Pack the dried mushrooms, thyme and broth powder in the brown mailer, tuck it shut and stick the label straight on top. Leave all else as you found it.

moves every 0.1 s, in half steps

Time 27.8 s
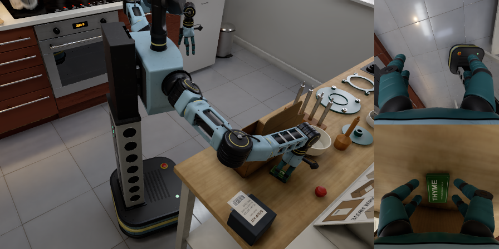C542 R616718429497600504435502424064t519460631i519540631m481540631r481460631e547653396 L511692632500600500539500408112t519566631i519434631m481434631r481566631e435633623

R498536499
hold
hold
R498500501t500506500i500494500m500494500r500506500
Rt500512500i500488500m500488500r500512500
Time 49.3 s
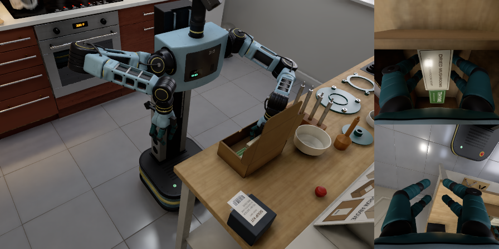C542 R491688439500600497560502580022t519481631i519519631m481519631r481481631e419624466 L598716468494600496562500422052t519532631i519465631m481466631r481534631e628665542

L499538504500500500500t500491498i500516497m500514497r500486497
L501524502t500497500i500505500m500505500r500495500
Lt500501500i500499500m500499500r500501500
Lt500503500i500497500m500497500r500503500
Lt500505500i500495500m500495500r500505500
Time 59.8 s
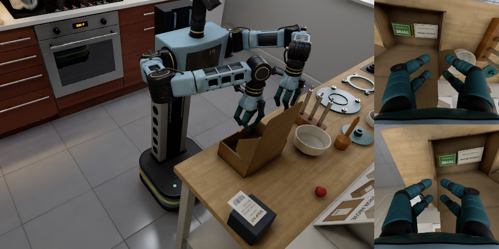C542 R566664440507599492581499559015t519484631i519515631m481515631r481485631e488627436 L609660469509599494574497567026t519522631i519480631m481480631r481520631e626624543

R432506531499426496500 L483448513505572488500e485460507
R436512530499424498500 L481450506504574486500
R443520526501424498500 L480452496504574486500
R452530521501424498500 L479452479504574486500
R463540515501424498500 L478456467507574488500e466468471
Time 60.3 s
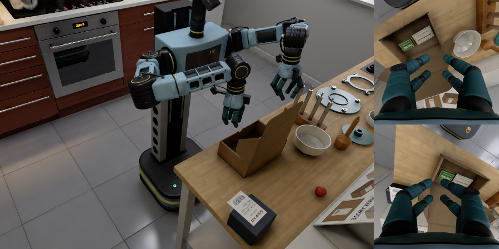C542 R554667445513599497540498592014t519485631i519515631m481515631r481485631e474632433 L605649469514599491597488520024t519520631i519480631m481480631r481520631e623618543

R472548511499424496500 L475458458507574488500e460466466
R481558508499424496500 L473460452504576486500
R489566505499424496500 L476464447502576487500
R496572501499424496500 L479470444502576487500
R498574499499426496500 L483482436503574489500
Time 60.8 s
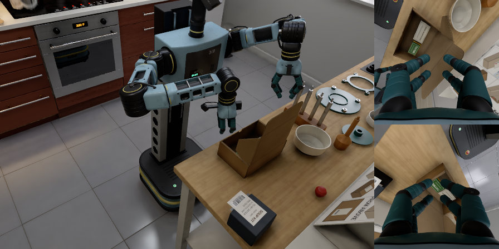C542 R550679446515599504487498599014t519485631i519515631m481515631r481485631e468640432 L600642459517598486592479468024t519520631i519480631m481480631r481520631e615613535

R499574498499426496500 L485492429503574489500
R500574500499426496500 L488500424502574487500
R500570500499428496500 L490506426502572487500
R500550500499448496500 L495506447501552489500
hold
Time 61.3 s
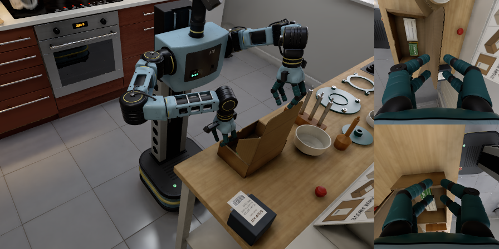C542 R550694446514598511441499581014t519485631i519515631m481515631r481485631e467647432 L598641444516597481564475427024t519520631i519480631m481480631r481520631e606614525

R499508502
hold
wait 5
R501498504
L501498504
hold
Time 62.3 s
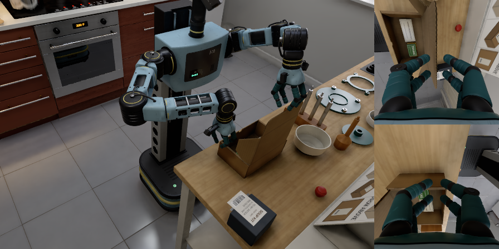C542 R550695446514598511438500578014t519485631i519515631m481515631r481485631e467647432 L598641443517597480560474425024t519520631i519480631m481480631r481520631e606614524

hold
hold
R502510501 L502516508498500499500t500497500i500503500m500503500r500497500
R502520501498498501500 L503532510495500497500t500494498i500507498m500508498r500492498
R503528503 L503540510493500496500t500495500i500503500m500504500r500496500
R503530503 L502538508492500494500t500496500i500503500m500504500r500496500
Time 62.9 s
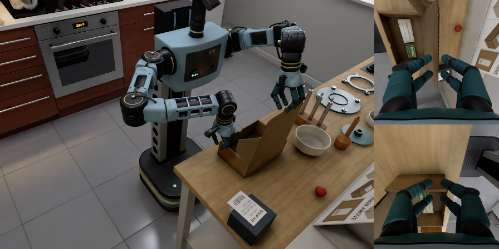C542 R551697446514598511437500578014t519485631i519515631m481515631r481485631e467648432 L599645444518596478560471425015t519515630i519484630m481485630r481515630e609616526

R503526503 L500530506492500494500t500497501i500502501m500503501r500498501
R502518501 L497524505492500494500t500496501i500503501m500504501r500497501
R501512502 L498514507492500494500t500495500i500503500m500504500r500496500
R501508502 L496508507t500494500i500504500m500505500r500495500
R499506502 L496504507495500497500t500494500i500504500m500505500r500495500
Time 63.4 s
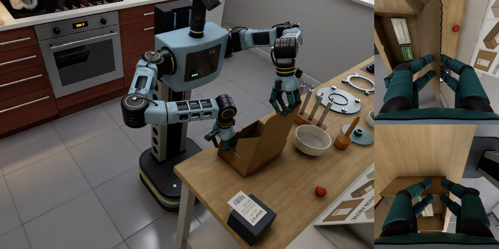C542 R551701446514598511437500578014t519485631i519515631m481515631r481485631e468650432 L598650444522594472558465427006t519509631i519487631m481490631r481511631e613617529

R499506502 L495502510494500495500t500495500i500504500m500505500r500496500
L484504522480500483500t500500499i500504500m500500499r500495500
L472508538466500471500i500504500m500500499r500499500
Rm500501501 L467514543452500460500t500492496i500507497m500509496r500492496
L467516543446500458500t500482491i500520489m500523488r500478487
